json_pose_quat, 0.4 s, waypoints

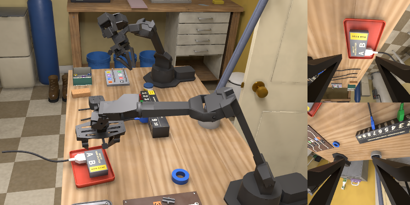R 353 -62 293, -44 42 -80, -46 -87 -20, 54. L 539 212 141, 5 -42 -90, 100 3 4, 66. Camera 658 1048 800, -30 -81 -51, -95 31 5
{"right": {"position": [0.353, -0.062, 0.293], "rotation": [0.166, -0.927, 0.200, 0.271], "gripper": 0.054}, "left": {"position": [0.539, 0.212, 0.141], "rotation": [0.171, 0.684, 0.696, -0.138], "gripper": 0.066}}

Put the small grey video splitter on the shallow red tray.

{"done": true}
